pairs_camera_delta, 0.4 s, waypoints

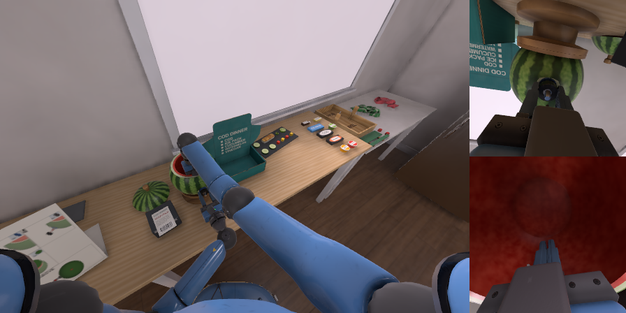R -180 108 767, 3 74 67, 87 -35 35, 4. L -140 171 729, -50 -62 60, -87 35 -35, 35. Base. Camera 782, 0 -70 -72

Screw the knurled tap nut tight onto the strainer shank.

R: position x=+0 y=+0 z=+0 grip=+3 | L: position x=+0 y=+1 z=+0 rotation rx=-24.8 ry=-30.9 rz=+30.2 grip=-6 | base forward=+0 left=+0 turn_left=+0.0
